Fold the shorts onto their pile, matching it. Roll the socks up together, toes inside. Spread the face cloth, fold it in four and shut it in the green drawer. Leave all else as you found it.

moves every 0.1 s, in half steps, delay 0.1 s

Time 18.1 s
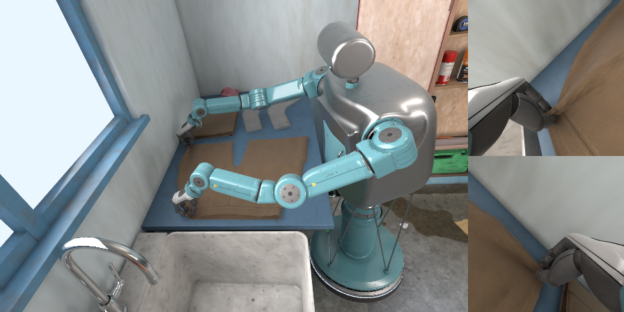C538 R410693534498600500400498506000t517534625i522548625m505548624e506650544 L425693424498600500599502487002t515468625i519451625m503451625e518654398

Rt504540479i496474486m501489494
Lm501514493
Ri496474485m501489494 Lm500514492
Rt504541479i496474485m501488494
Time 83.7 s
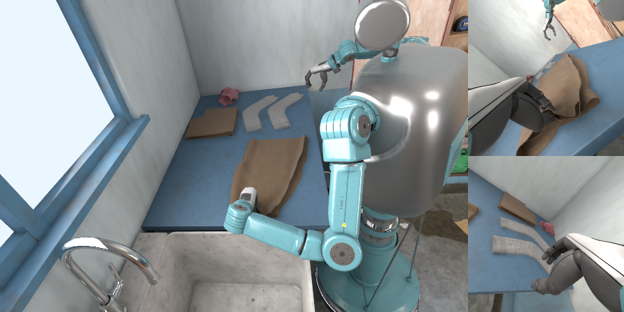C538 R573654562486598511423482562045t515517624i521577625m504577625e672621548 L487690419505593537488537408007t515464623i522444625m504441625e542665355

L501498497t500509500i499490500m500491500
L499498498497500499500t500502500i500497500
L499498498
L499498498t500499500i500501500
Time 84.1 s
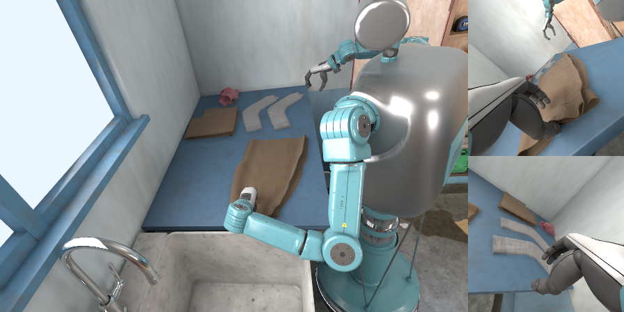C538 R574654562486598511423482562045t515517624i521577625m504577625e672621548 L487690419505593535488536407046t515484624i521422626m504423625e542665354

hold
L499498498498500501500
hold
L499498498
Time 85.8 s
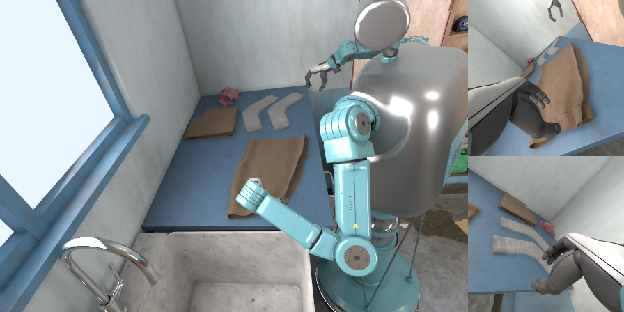C538 R574654562486598511423482562045t515517624i521577625m504577625e672621548 L493677413498599517510517402045t515483624i521423626m504423625e549661348

L523490497497490499500
L506496500498496501500
L500500500
hold
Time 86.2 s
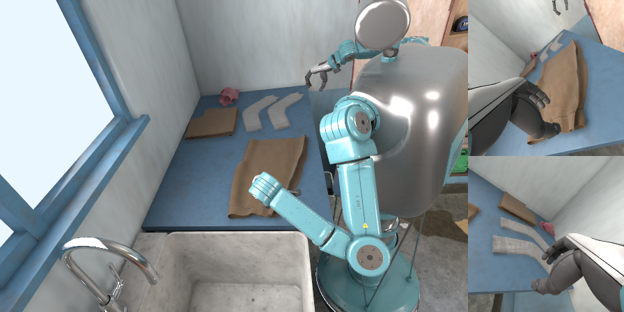C538 R574654562486598511423482562045t515517624i521577625m504577625e672621548 L498675412497599514518514403045t515483624i521423626m504423625e554661347

hold
L501500502
L500502504500502500500 B500500502
L498500505 B500500503
L498500505500502500500 B500500504
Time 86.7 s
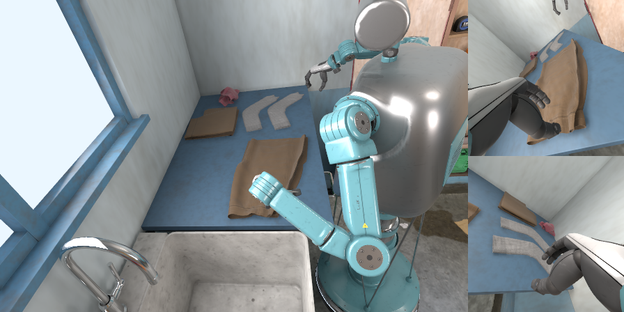C538 R573654562486598511423482562045t515517624i521577625m504577625e671621548 L498675413497599514518514403045t515483624i521423626m504423625e554661347

L498500507 B500500505
L499500509500502500500 B500500506
L498500511500504500500 B500500507
L497500514500504500500 B500500508
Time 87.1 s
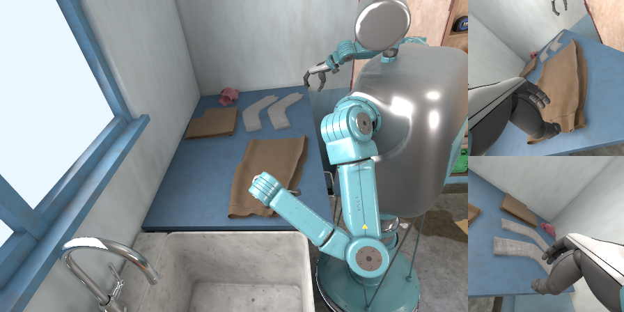C538 R571654562486598511422482560045t515517624i521577625m504577625e670621549 L498675413497599514518514403045t515483624i521423626m504423625e553661347

L497500516500504500500 B500500510
L497500516500504500500 B500500511
L498500518500504500500 B500500511
L496500520500506500500 B500500512
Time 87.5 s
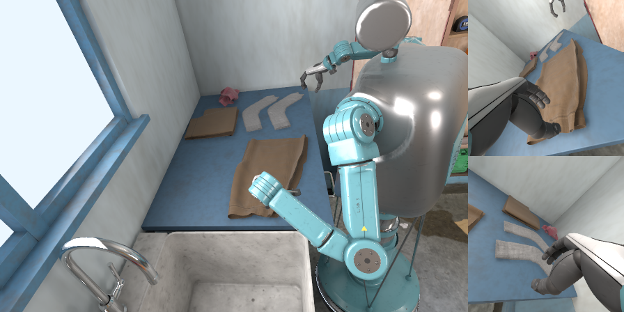C538 R567654560486598510421482558045t515517624i521577625m504577625e666621551 L498675413497599513518514403045t515483624i521423626m504423625e552661346

L496500520500506500500 B500500514
L497500522500506500500 B499500515
L497500524500506500500 B499501515
L497500526502506499500 B500501516
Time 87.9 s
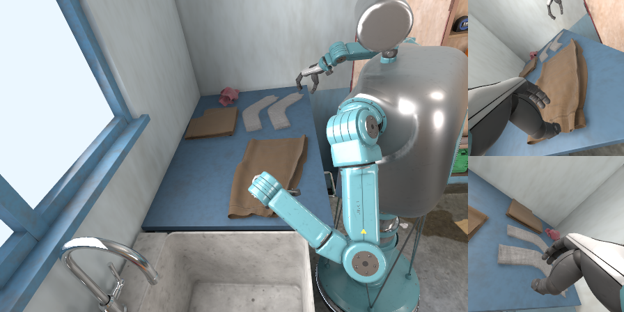C538 R562654559485598510418482555045t515517624i521577625m504577625e661621553 L498675413497599513518513403045t515483624i521423626m504423625e551662344

L495500526502506499500 B500500517
L495500528500508500500 B500500518
L497500530500508500500 B500500518
L495500530500508500500 B500500519
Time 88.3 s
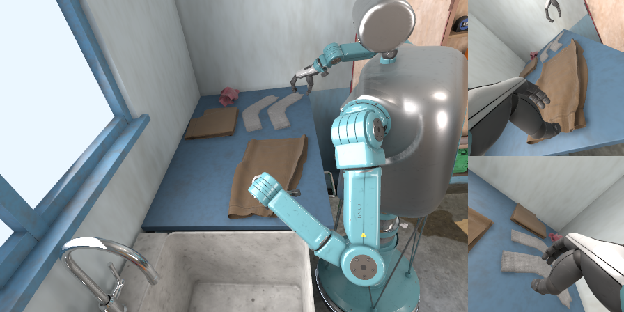C538 R555654556485598509415482550045t515517624i521577625m504577625e654621556 L498675412498599514518514403045t515483624i521423626m504423625e550662343

L495500532500508500500 B500500520
L497500531500508500500 B500500521
L496500533500508500500 B500500521
L494500534500510500500 B499500521
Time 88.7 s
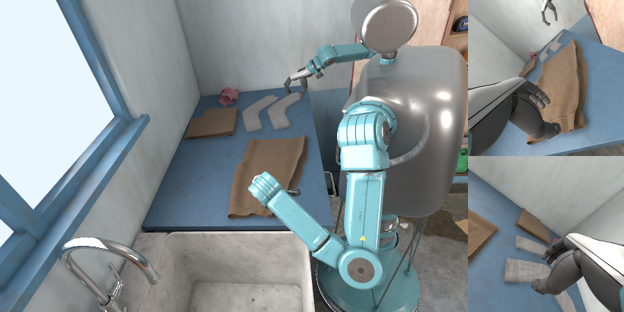C538 R547654553484598508412482545045t515517624i521577625m504577625e646621559 L498675413498599513518514403045t515483624i521423626m504423625e548663341

L494498535500510500500 B499500522
L495498535500510500500 B500500523
L495500537502508500500 B500501523
L494500537502508500500 B500501523
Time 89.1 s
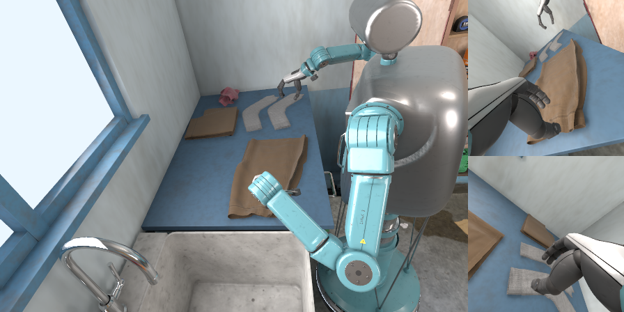C538 R539654548484598507410482539045t515517624i521577625m504577625e637621561 L498675412498599513518513402045t515483624i521423626m504423625e547663340

L495500537500510502500 B500500524
L497500536500510502500 B500500524
L496500538500510500500 B499500524
L493500538500510500500e471508531 B499500524
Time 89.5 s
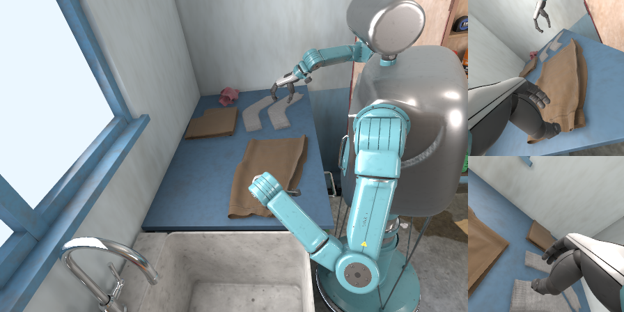C538 R531654543483598506407482532045t515517624i521577625m504577625e628621563 L498675412497599513518514403045t515483624i521423626m504423625e547664340

L495500538500510500500 B500500525
L494500538502510500500 B500500525
L493500538502510500500 B500500524
L496498538500510500500 B500500524
